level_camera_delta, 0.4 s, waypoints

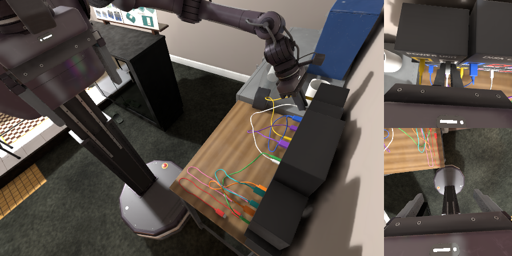R -214 181 242, 0 100 0, -62 0 -78, 110. L 306 489 450, 45 83 -33, -60 0 -80, 11. Base. Camera 676, -12 77 63, 99 16 0

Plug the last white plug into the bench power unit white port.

R499500500 L500498500500500500512 B500500500
